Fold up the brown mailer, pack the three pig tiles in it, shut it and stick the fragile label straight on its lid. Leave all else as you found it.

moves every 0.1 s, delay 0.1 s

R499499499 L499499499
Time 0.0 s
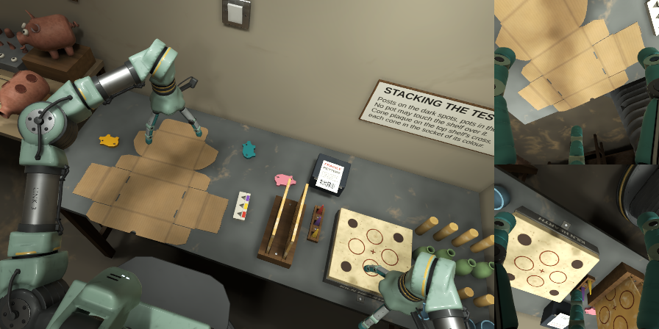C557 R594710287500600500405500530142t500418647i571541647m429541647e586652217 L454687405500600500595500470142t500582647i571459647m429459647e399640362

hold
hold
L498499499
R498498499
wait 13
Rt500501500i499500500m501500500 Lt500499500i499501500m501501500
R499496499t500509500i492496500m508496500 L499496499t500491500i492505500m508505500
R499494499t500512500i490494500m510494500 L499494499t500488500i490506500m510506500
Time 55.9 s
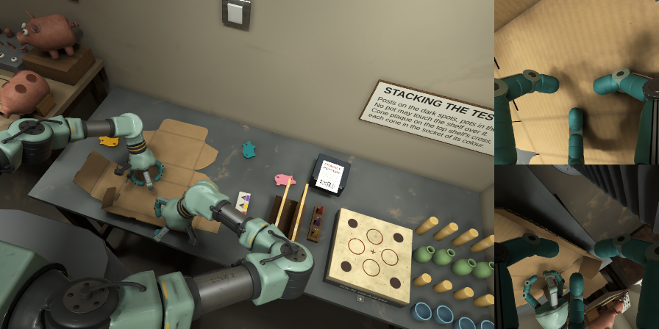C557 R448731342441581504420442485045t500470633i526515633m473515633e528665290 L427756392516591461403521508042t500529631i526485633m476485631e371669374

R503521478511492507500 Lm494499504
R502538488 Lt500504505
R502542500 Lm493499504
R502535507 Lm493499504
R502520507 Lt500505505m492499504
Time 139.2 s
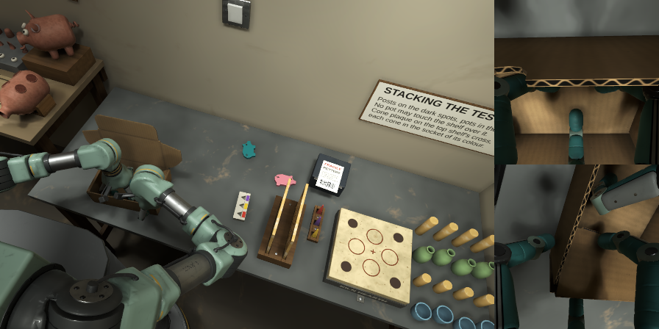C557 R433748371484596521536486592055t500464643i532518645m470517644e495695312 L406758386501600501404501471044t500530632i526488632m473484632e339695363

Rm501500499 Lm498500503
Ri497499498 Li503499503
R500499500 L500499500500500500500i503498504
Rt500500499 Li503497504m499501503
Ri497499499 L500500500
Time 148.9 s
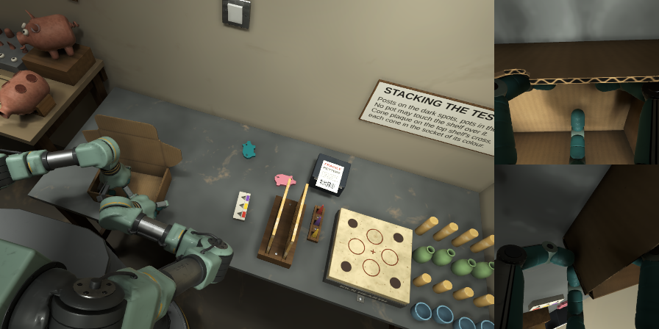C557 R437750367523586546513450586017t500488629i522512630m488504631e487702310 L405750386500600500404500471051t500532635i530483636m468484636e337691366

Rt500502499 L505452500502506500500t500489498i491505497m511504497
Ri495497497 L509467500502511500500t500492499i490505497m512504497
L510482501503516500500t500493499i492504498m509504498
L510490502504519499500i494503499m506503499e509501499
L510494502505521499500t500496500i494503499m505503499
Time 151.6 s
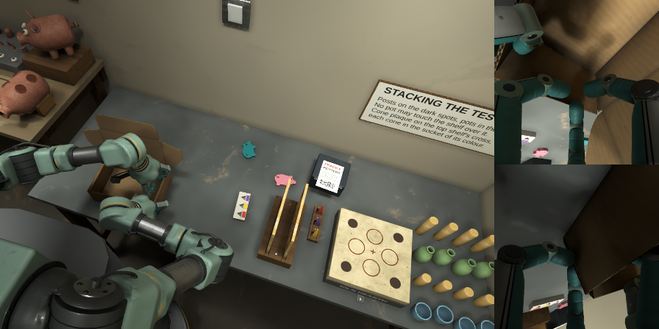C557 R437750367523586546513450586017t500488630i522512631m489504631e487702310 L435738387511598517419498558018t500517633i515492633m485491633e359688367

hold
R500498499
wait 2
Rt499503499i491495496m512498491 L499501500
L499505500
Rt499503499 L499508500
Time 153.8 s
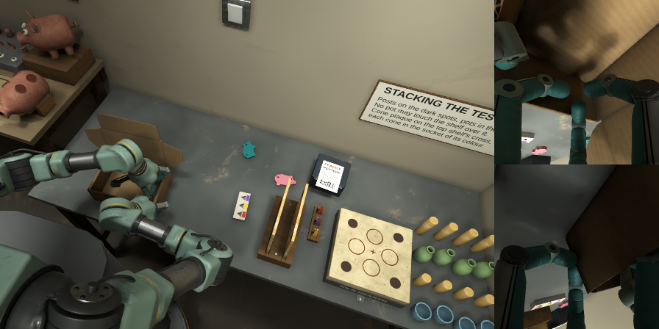C557 R437750366523586546514450586009t500491630i515511629m491504631e487702309 L435743388516597520419501558016t500517633i515492633m486495631e357691365

Rt499505498i497493497m515494488 L498520498m495487509
Rt499503499i500495499m512495490 L498521498m495487508
Rt499502500i502496500m510496492 L498522497m495487508
Rt499501500i503496501m509497493 Lm495486508
Ri504497501m508498494
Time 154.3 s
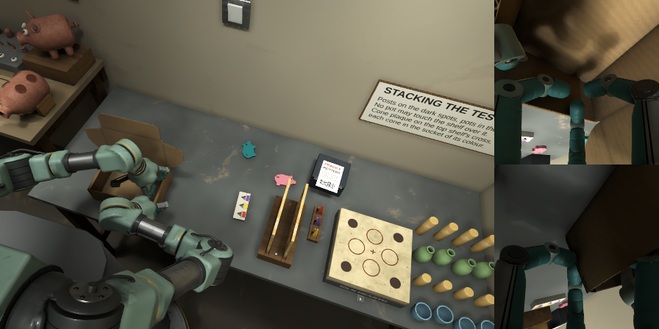C557 R437750366523586546514450585010t500490630i516511630m490503631e487702309 L434743388516596521419501558017t500517633i515492633m486493632e356691365

Rt499501501i504497501
Rm507498495 Lm495487508
Rt500500501i503497500m507499495 Lm495487508
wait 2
R498500501t500502500i501496499m508498494 L500512497m495487508
R498499501t499506497i494492495m513495489 L500502497
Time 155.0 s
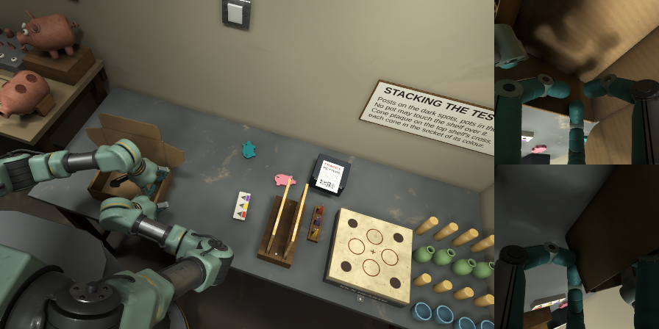C557 R437750366523586546514450585011t500490630i518511631m490503631e487702309 L434743388517596521418502558018t500517633i515492633m486492633e356691365

Rt499510494i489489491m518493484 L500494497
L501487497m496489506
Rt499512494m519492483 L502486496m498492503
R497498498t499512494i491490493 L503487496m500494500
Rt499511494i492490493 Lm501496499
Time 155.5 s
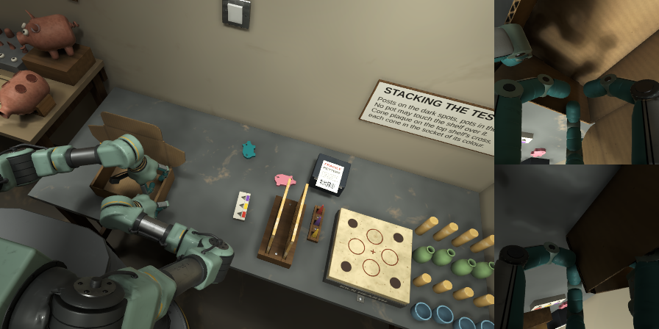C557 R438750367523586545515451586009t500490630i516510630m491502630e487702309 L434739388512598518418499558022t500518633i515492633m483484639e358688367

Lm501497498
Lm501498497
Lm501499497
Lm500500498
Rt499511493i492489492m518493484 Lm500501498
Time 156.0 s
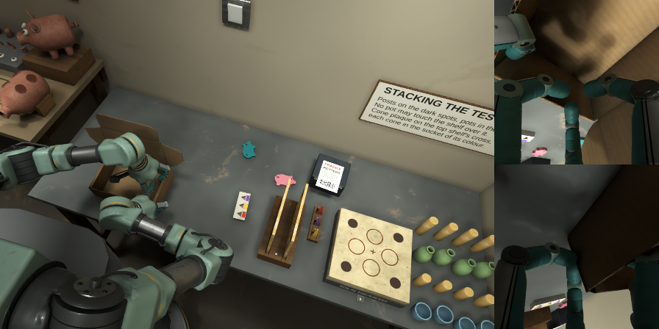C557 R437750366523586546514450586008t500491630i516510630m491502630e487702309 L434738388511598518419499558020t500518633i515492633m486485634e359688367

Rt499512493i490488492m519492484 Lm499502499
Lm499502499
Lm498502500
Rt499512492i489487490m519492483 Lm498502500
Lm498502501
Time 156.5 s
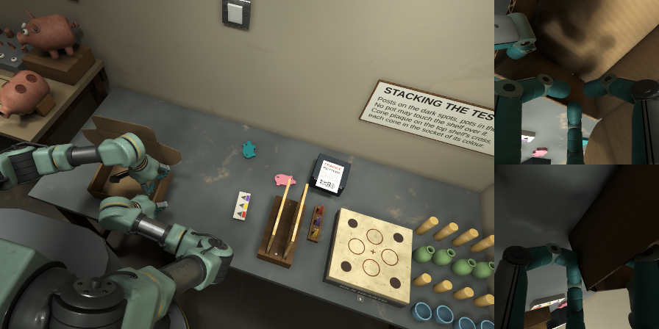C557 R437750366523586546514450586006t500492631i516509631m493501630e486702309 L434738387511598518419499558018t500518633i515492633m486490632e359688367

Rt499512492 L500502502500501500500
L500506503500502500500
L500510503500502500500m499500501
Rt499512492 L499511501
R500500499t499512492 L498512500i500498500m500500501
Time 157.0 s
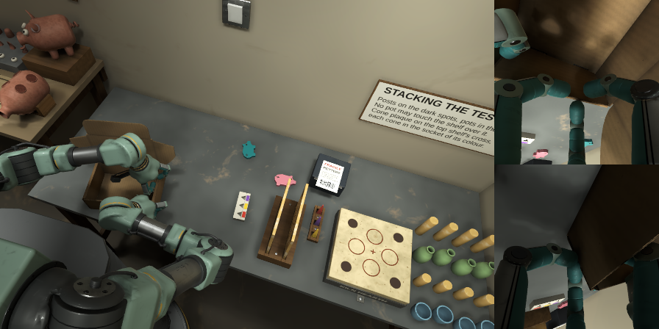C557 R437750366523586546514450586006t500493631i517507631m493502631e487702309 L435740389512598518420499560018t500517633i515493632m485492631e359688367

Rt499512492 L497515499
R500501500t499512492i487489490 L496518499m499499504
Rt499511491i487490490 L495520499i499496501m499498506
R500502500t499511492 L494522499i499495502m499498508
Rt499511492 L494523499m499497511
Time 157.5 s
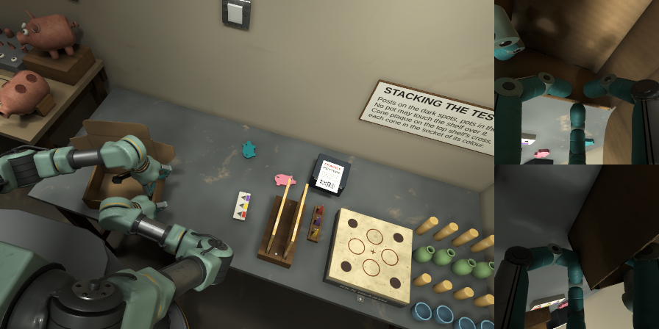C557 R437750366523586546514450586006t500493631i518507631m493502631e487702309 L436742389513597519420499561018t500517633i516494631m485493625e359689366

Rt499511492 L494523499m499496513
Rt499511492 L493523498i498494502m499496514
Rt499511492 L493523498i498493503m498495516
Rt499511492i486491490 Lm498494517
Rt499511492m518490483 Li498492503m497494518
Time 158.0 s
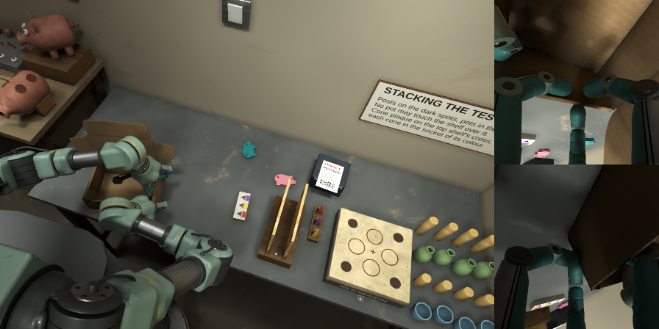C557 R437750366523586546514450586006t500493631i518507631m493503631e487702310 L436742389514597519421499561018t500517633i517495632m485493624e359689366

Rt499511492 Li497492502m498494518
Rt499511492 Li497491502
Rt499509494i489493492m516491486 Li496491501m498494517
Rt499507495i492495494m513493489 L492526497
Rt499505497i494496496m511494492 L492527497i495490501
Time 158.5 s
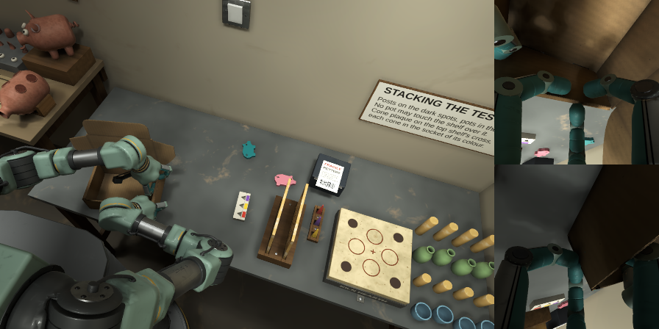C557 R437750366523586546514450586006t500493631i518507632m493503631e487702310 L436742389514597519421499561018t500517633i518494633m487493625e359689366

Rt499504498i496497497m509495493
Ri495497497m508497496 Li494490500m498494517
Rt500503498i496497497m507498496 Li493489500
Rm506498497
Ri497498498 Li492489500
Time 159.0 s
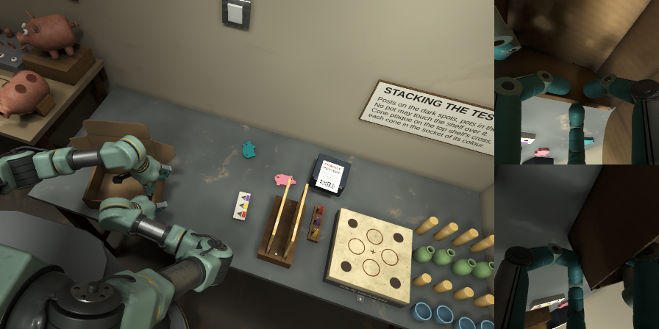C557 R437750366523585547513450585006t500493631i518508632m493503631e487702310 L436742390514597519421500561018t500517633i518494633m487492625e359689366

Rt500502498 Li492488500
Li491488499
Rt500502499m505498498
Li490487499
hold
Ri497498499 Li489487498
Rt500504497i495496497m508497495 L493524496i488486498
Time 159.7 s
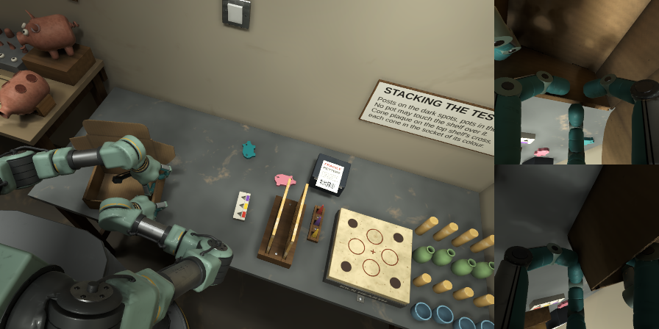C557 R437750366523585547513450585007t500493631i518508631m493503631e487702310 L436742390514597519421500561019t500517633i518493633m487492625e359689366

R500500500t500509493i489493492m513494489 L494514496m499496517e501507494
R500499500t500512491i484491489m517491485 L495503496i488486497m499496516
L495495496i487487496m499498515
Rt500512491 L496492496i487488495
R499498500 L498494497i489490495
Rm518491484 L501496497i492493496m499501504
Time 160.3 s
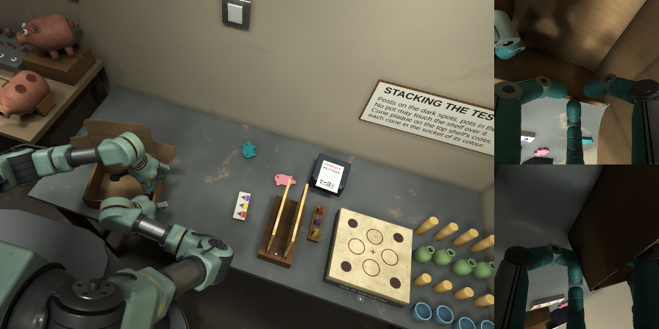C557 R437750366523586546513450586006t500493631i517508631m493502631e487702309 L434738389512598518420499560020t500517633i509483632m487489638e358688367

Rt500511492i486493491m516492487 Li505507501m497501502
Rt500509493i489494493m513494489 Li509511503m496500501
R499499499t500508494i490495494m513494490 Lm497500498
Rt500508493 Li505505501m498500496
Rt500508494 Lm500501494
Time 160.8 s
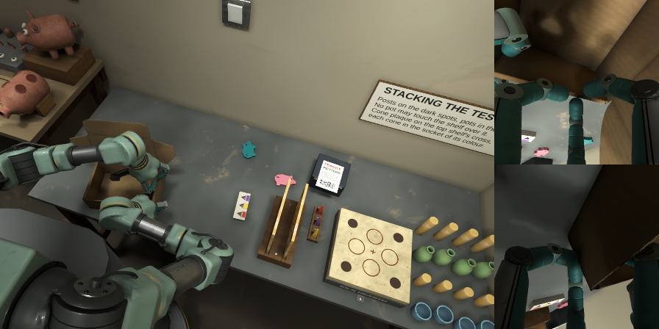C557 R437750367523586546513450586006t500493632i517508631m493502631e487702309 L435738389511598517420499560019t500517633i513490633m484490639e359688367

Lm501501495
hold
hold
L496499500500495500500
L493499500500490500500
L492499500500487500500
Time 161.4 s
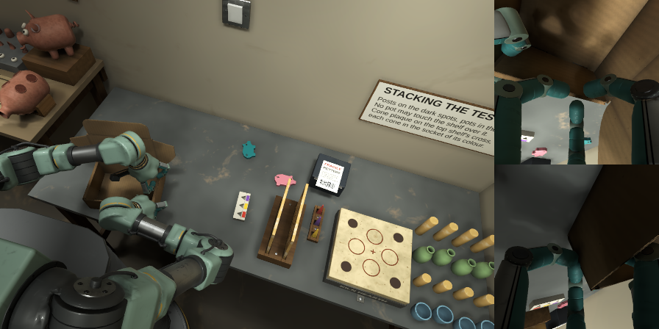C557 R437750366523586546513450586006t500493632i517508631m493502631e487702309 L434738389510598518417499555018t500517633i514491633m485491633e359688367

L492500500500487500500
L494503500500491500500
L496505500
L498507499
L498509499
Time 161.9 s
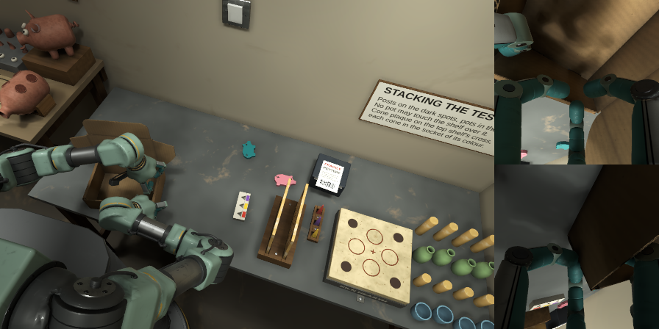C557 R437750366523586546513450586006t500493632i517508631m493502631e487702309 L432740389508598519411499545018t500517633i514491633m485491633e358689366

L498510499
L498511499
L497514499
Rt500509493i488494492m514493488 L498515498m499497504
Rm514494489 L497517498m498496505
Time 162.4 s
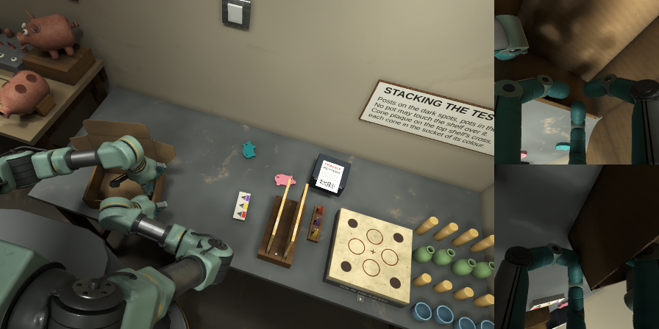C557 R437750366523586546513450586006t500493631i517508632m493502631e487702309 L432742390510597520411499545016t500517633i514491633m487495628e357690365

Rt500510492i487493491m515493487 L497518497m497494507
Rt500511491i485492489m517492485 L497518497m495492509
Rt500512490i484492488m518491484 L498517497m494491510
Lm493490511
Ri484492489 Lm493489511
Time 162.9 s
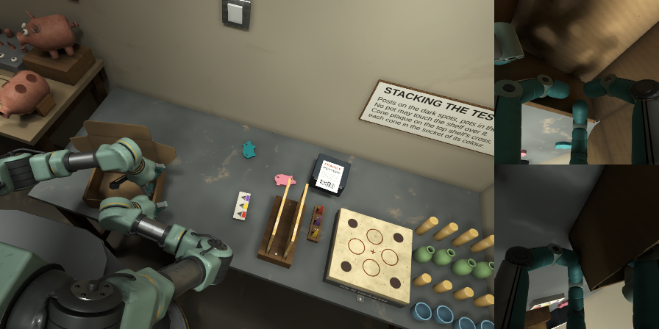C557 R437750366523586546513450586006t500493631i517508632m493503631e487702309 L431743390511597522411501545016t500517633i514491633m487498629e356691365

Lm493488511
Ri484493489 L498516498m493487510
Lm495487509
Lm496488507
hold
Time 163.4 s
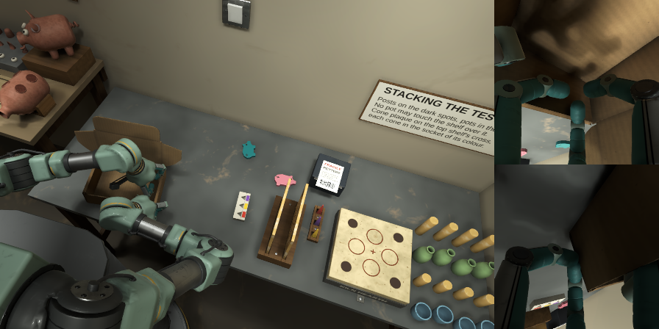C557 R437750366523586546514450586006t500493632i517508631m493502632e487702309 L431743389512597522411501545019t500517633i514491633m484492634e356692365

Rt500514488i482491487m521490480 Lm497490506
Rt500516486i479489484m523489476 L499513498m498491505
Rt500516485i479489483m524489475 L499509498
Ri478489483 L499506498
Rt500513489i483491488m519491482 L500503498m499493504
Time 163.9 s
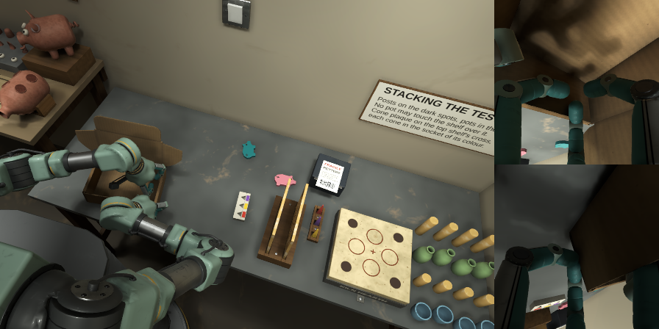C557 R437750366522586546514451586006t500494631i517508631m493502631e487702309 L431743390512597521410501545020t500518633i514491633m484489635e355691365

R499499498t500505497i494497497m508496495 L500500497m499494503
R499498497501500499500t500499500i501500500m499500500 L501497497m499495502
Rt500498500i502501500m498501500 L501494497m499496501
Rt500496500i503501500m497502500 L499491498t500503500i504499500m497496500
Rt500496500i504502500m497502500 L487486499t500512500i511494500m488492498
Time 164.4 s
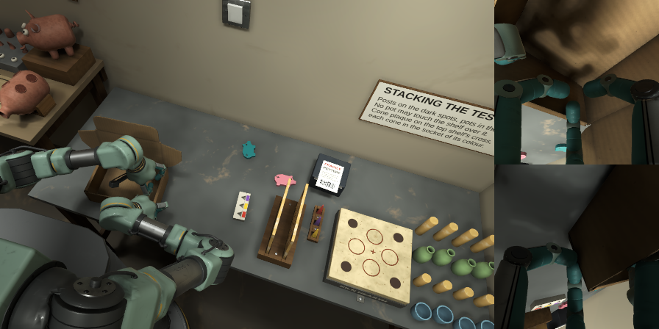C557 R437750366522586546514450586009t500491632i518510632m491502632e487702309 L431742389509598519411499545021t500518633i515491633m484485637e357690366

R499497499500499501500t500486501i511507501m488508500 L472482501t500512500i511494500m490498496
R499490501495496505500t500481501i515509509m484511501 L457482502m493501496e461497508
R500481503490493510500i511507507 L449484502500498500500
R500474504487490513500t500491500i504503503m492506501 L452488499498492500500m499502499
R500472504487490514500i498499496m497503500 L460491496496485500500
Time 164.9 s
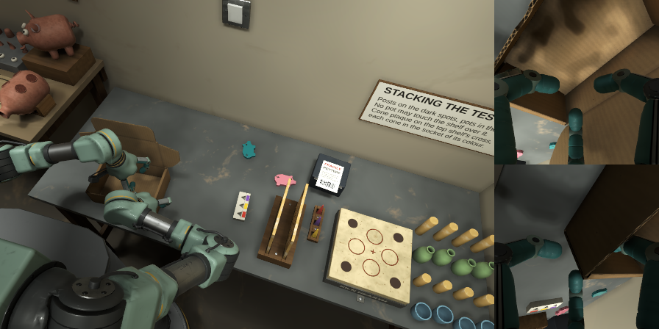C557 R437745367511592539512460591046t500471633i532518639m475513633e492697312 L413735389508598519409499542044t500530633i526485633m474484633e340688369

R501471503486492515500i495498494e523470515 L466493493495481500500m500501500
R501471503486494515500i495497496 L468494491495480501500
R502474503487493511500i497498498 L468495491495480501500
R504480503490490507500 L468495491495479500500
R505487503493485502500 L467495490495479500500
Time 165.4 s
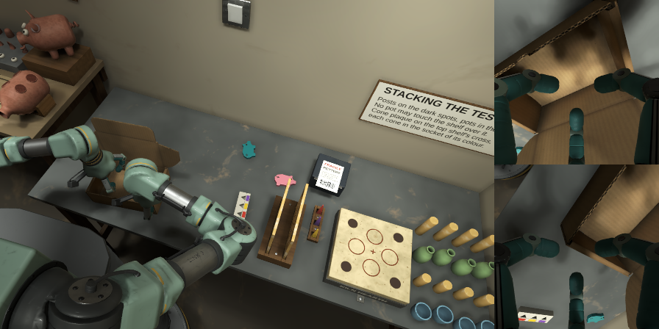C557 R437734368490597520506480598044t500470633i527515633m474515633e500687317 L400732386503599514401501515044t500530633i526485633m474485633e330685370

R506492502496481498500 L467494490495480500500e474493499
R506495502498478496500 L468494491495480500500
R507497502498478495500 L468494491495480500500
R507496503498478495500 L468494491495480500500
R507496503498478495500 L468494490495480500500
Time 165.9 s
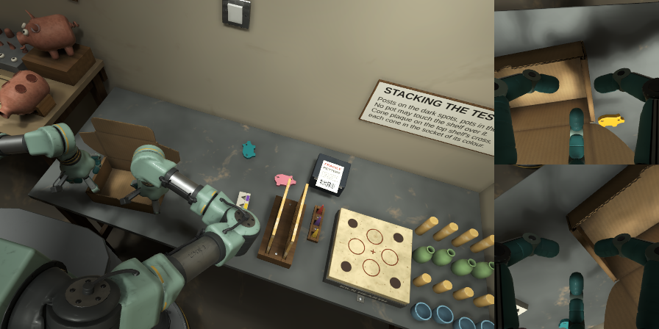C557 R440731369490599510472487595044t500470633i526515633m474515633e502680321 L383730381500600506402502479044t500530633i526485633m474485633e314680369

R507496502498478496500 L468494491495480500500
R507496502498478496500 L470495491495481500500
R507496502498479496500e497497506 L479496494497487500500
R507496502498479496500e496497506
R507496502498478496500e496497506
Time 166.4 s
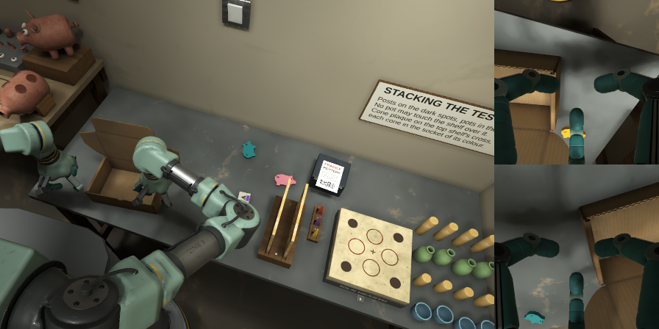C557 R443730371494600504440493580044t500470633i526515633m474515633e501678324 L372729378500600500410500456044t500530633i526485633m474485633e303676367

R508496503498478495500e496496507
R508496502498478495500
R507496502498480496500
R504497501499486497500
R502498500
